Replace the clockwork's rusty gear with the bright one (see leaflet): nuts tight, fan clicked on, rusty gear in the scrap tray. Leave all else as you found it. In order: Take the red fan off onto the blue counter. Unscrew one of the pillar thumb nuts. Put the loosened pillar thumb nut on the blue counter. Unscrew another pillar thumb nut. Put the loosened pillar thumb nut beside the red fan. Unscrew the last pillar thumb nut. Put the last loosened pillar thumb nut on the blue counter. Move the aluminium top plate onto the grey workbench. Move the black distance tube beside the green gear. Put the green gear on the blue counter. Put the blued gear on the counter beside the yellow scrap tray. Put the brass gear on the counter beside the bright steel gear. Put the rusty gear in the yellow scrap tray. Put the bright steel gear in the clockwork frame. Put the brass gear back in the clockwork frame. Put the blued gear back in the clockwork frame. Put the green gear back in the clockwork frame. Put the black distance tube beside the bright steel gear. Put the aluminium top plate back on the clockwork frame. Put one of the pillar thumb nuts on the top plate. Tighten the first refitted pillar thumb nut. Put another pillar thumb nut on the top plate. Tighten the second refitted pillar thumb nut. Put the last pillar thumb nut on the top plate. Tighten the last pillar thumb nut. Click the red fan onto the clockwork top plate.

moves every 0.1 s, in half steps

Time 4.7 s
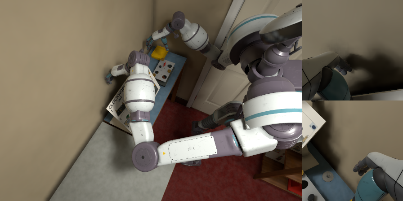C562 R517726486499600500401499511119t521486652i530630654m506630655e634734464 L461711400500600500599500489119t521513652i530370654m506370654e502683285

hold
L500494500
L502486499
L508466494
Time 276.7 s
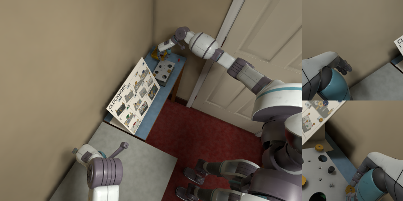C562 R528750484497600500400497498006t521538653i524575655m509554588e639699414 L448686282500600500588500453119t521514652i530370654m506370654e482647154

Rm500500496
hold
Rm500500496
R502500499499516498500
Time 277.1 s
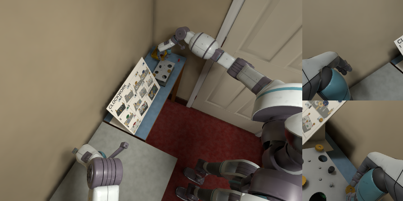C562 R528750484497600500400497498006t521538653i524575655m509554583e639699414 L448686282500600500588500453119t521514652i530370654m506370654e482647154

R503500501499542498500m500500496
R502500499500564500500e537526476
R502500499502574499500m500501498e525546462
R502502499502580499500
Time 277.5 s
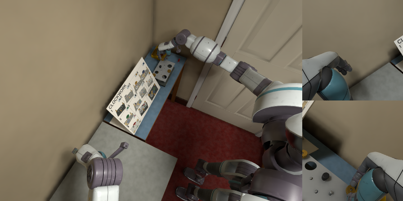C562 R528750484498600500408498538006t520538653i524576655m509554579e645704410 L448686282500600500588500453119t521514652i530370654m506370654e482647154

R502502499502584499500e497550461
R502500499502584499500
R502500499504580498500t507517495m500501500
R502500499504572498500
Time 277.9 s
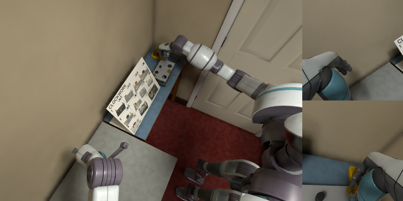C562 R528750484498600501439498579006t517539652i524576655m509555579e641714402 L447686282500600500588500453119t521514652i530370654m506370654e482647154

R498500496504548498500
hold
hold
Rt510516496
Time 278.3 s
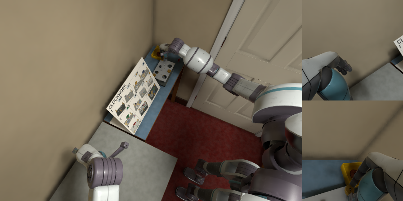C562 R529750484499600503464497593005t517540652i524574655m509556579e637717399 L448686282500600500588500453119t521514652i530370654m506370654e482647154

hold
hold
R494500497500516500500
R494500497500530500500t511516496
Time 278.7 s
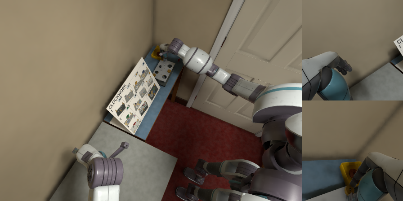C562 R529750484499600503470497595005t516539652i524574655m509556579e636718399 L448686282500600500588500453119t521514652i530370654m506370654e482647154

R493498495500522500500
R493500495500508500500
Rt513517496i502484495
R494498497500502500500
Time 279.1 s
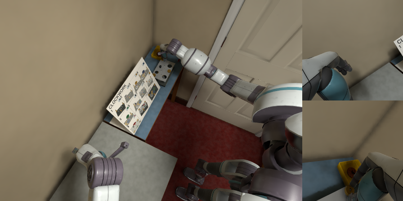C562 R529750484499600503476497597005t516539652i524574655m509556579e633719398 L448686282500600500588500453119t521514652i530370654m506370654e482647154

hold
R494500497t514517495
R494500497500504500500
R494500497500520500500
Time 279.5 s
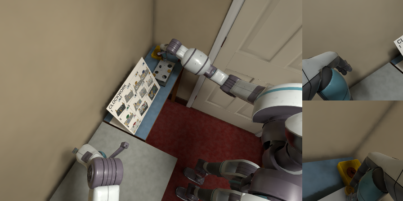C562 R529750484500600503479497598005t517539652i524574655m509556579e633719398 L448686282500600500588500453119t521514652i530370654m506370654e482647154

R493500495500536500500
R491500496500546500500
R491500496500544500500
R491500496500530500500
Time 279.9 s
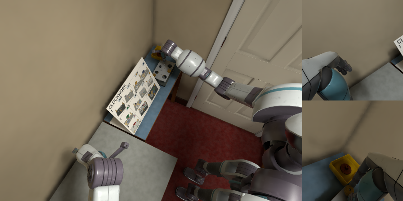C562 R530750484500600502508498600005t516539652i524574655m509556579e624722395 L448686282500600500588500453119t521514652i530370654m506370654e482647154

hold
hold
hold
Rt511512497i502489496
Rt504504499i501496499
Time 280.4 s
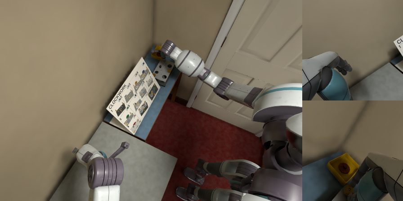C562 R530750484500600503511497599004t517540652i524573655m509556579e622722394 L448685282500600500588500453119t521514652i530370654m506370654e482647154

Rt500499500i500501500
hold
Rt502500500
Rt502500500i500499499
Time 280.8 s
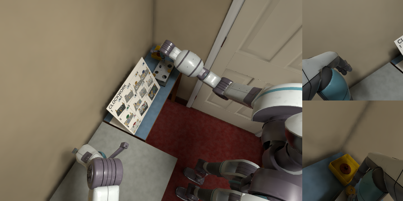C562 R528750484500600503511497599009t515537652i524577656m509556579e621722394 L448686281500600500588500453119t521514652i530370654m506370654e482647154

R497500499t502498500i500501499
Rt502497500i500501499
Rt501497500
Rt500499500i500501500
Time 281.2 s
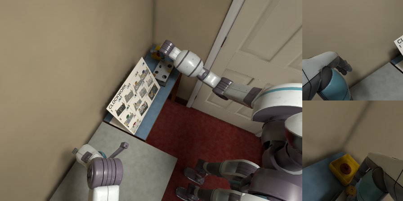C562 R528750484500600502511498599012t517534652i524578654m509556579e621722394 L448686282500600500588500453119t521514652i530370654m506370654e482647154

R500496500t500501500
R503478501500496500500t500503500i500500501
R509458504500492500500
R525456509500478500500t501501500i500501500m500499503
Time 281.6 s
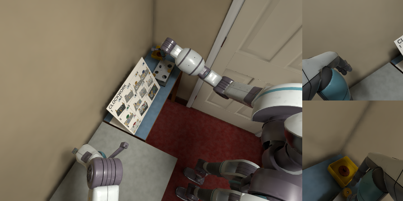C562 R529746484500600503508497600011t517536652i523579655m509556579e622721396 L447686282500600500588500453119t521514652i530370654m506370654e482647154

R542470514500462500500t502500500m500499504
R563496521500444500500t503499501m500499509
R578518527498432501500t503499501m500501506e635468519
R583538528496426502500m500500503
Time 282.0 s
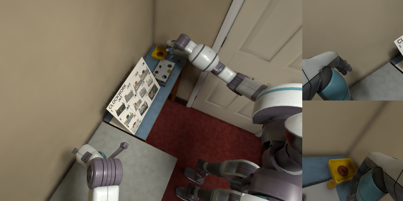C562 R543745489501600503464498593012t520536653i524580655m509555587e643716400 L448686282500600500588500453119t521514652i530370654m506370654e482647154

R581546529497424504500m500500503
R580556527497426504500m500500503
R575558526497430504500
R564550523497442504500m500500503
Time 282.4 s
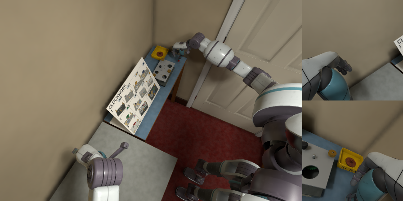C562 R559756494499600502422498563012t521535653i524580655m509555590e665706403 L448686282500600500588500453119t521514652i530370654m506370654e482647154

R551540518500458504500
R529524512499476503500
Rm500500501
hold
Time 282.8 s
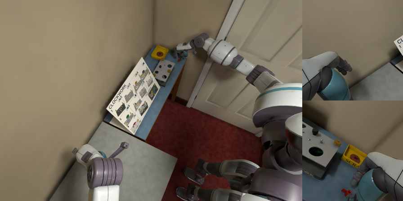C562 R564761496498600501413497550011t521535653i524580655m509555592e668702404 L448686282500600500588500453119t521514652i530370654m506370654e482647154

R500500500500500500500
hold
Ri500501500
Rt500496501i499507501m500500504
Rt500482503i500522503m499503523
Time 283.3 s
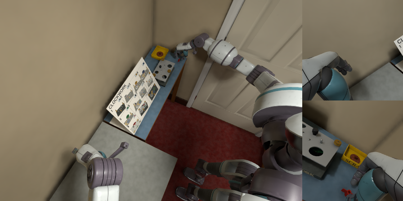C562 R564761496498600501413497550013t521535654i523582655m509555594e668703404 L448686282500600500588500453119t521514652i530370654m506370654e482647154

Rt500465501i503537501m497529549
Rt501460498i505535498m497556552
Rt501469496i506526496m499561534
Rm500541511
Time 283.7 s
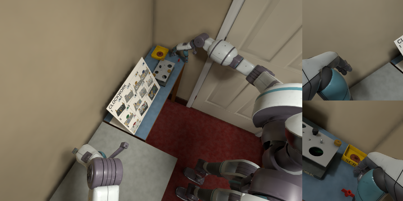C562 R564761496498600501413498550110t522490653i529627654m506613654e668703404 L448686282500600500588500453119t521514652i530370654m506370654e482647154

Rm500523501
Rm500513500
Ri500497501m500499500
Rt500503501i500493501m500491500
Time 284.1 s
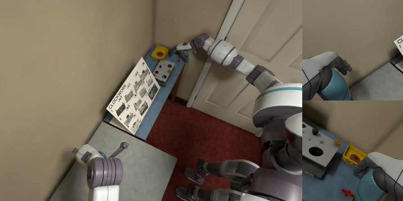C562 R564761496498600501413497550119t522486652i530629654m506628655e668703404 L448686282500600500588500453119t521514652i530370654m506370654e482647154

Rt500507502i500490501m500488500
Rt500510501i500490500m500490500
Rt500511501i500491500m500490500
Rt500510500i500491500m500490500
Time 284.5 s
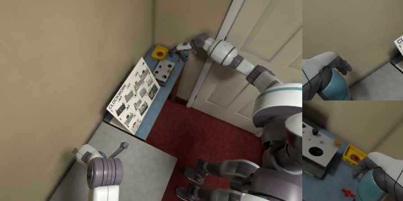C562 R564761496498600501413498550093t522499654i529614655m506611655e668703404 L448686282500600500588500453119t521514652i530370654m506370654e482647154

Rt500510500i500490500m500489500
Rt500509500i500490500m500489500
Rt500509500i500490500m500489500
Rt500509500i500490500m500489500
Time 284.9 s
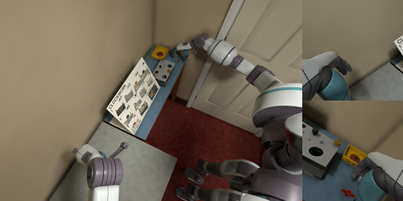C562 R564761496498600501413498550068t522510654i529601655m506597655e668703404 L448686282500600500588500453119t521514652i530370654m506370654e482647154

Rt500508500i500489500m500489500
Rt500509500i501489500m500490500
Rt500509500i501489500m500490500
Rt500510500i500489500m500495500
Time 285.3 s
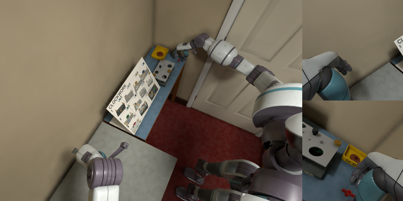C562 R564761496498600501413498550043t522521654i530586655m506584655e668703404 L448686282500600500588500453119t521514652i530370654m506370654e482647154

Rt500510500i500494500m500495500
Rt500511500i500495500
Rt500502499i500497499m500499499
Rt500506498i500495498m500497499
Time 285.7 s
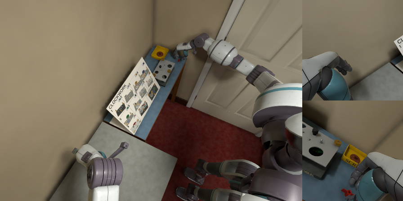C562 R564761496498600501413498550029t522531653i530579654m506581654e668703404 L448686282500600500588500453119t521514652i530370654m506370654e482647154

Rt499503500i500500499m500499500
Rt500503500i500500501m500501500
Rt500508499i500496500m500499500
Rt501515496i500491498m500495499
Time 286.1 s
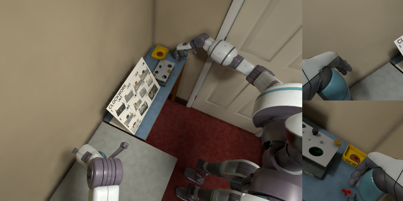C562 R564761496498600501413497550019t522538652i530576654m506579654e668703404 L448686282500600500588500453119t521514652i530370654m506370654e482647154

Rt499500500i500502500m500500501
hold
Rt499492502
Rt500497501m500501500
hold
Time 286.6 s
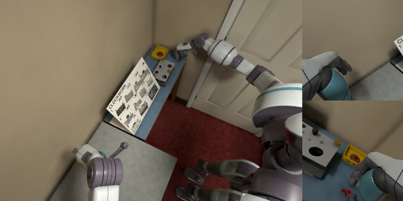C562 R564761496498600501413497550023t521536653i530580654m506580655e668703404 L448686282500600500588500453119t521514652i530370654m506370654e482647154

hold
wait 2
R500516500
R498528501
R498532501
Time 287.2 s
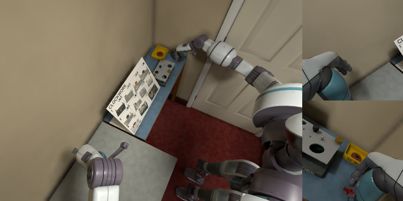C562 R564764496498600501414498550024t521535653i530580654m506580655e667704404 L448686282500600500588500453119t521514652i530370654m506370654e482647154

R498522501
R500514500
hold
hold
hold
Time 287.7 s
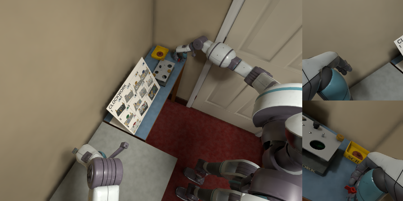C562 R564767496498600501413498550024t521535653i530580654m506580655e666705403 L448686282500600500588500453119t521514652i530370654m506370654e482647154

hold
R501500497
hold
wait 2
Rt500504500i500497500m500496500
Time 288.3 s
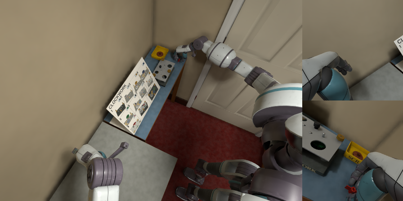C562 R564767496498600501413497550024t521535653i530580654m506580655e667705403 L448686282500600500588500453119t521514652i530370654m506370654e482647154

Rt500506500i500496500m500495500
Ri500496500m500495500
Rt500505500i500496500m500494500
Rt500504500i500496500m500495500
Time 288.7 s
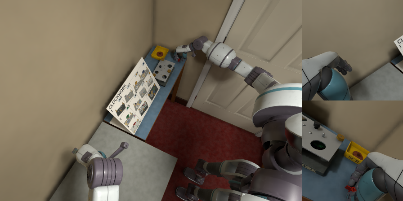C562 R564767496498600501413498550014t521541653i530576654m506575655e667705403 L448686282500600500588500453119t521514652i530370654m506370654e482647154

Rt500504500i500496500m500494500
Rt500505500i500495500m500494500
Rt500500499i500495500m500499500
Rt500502499i500499500m500498499
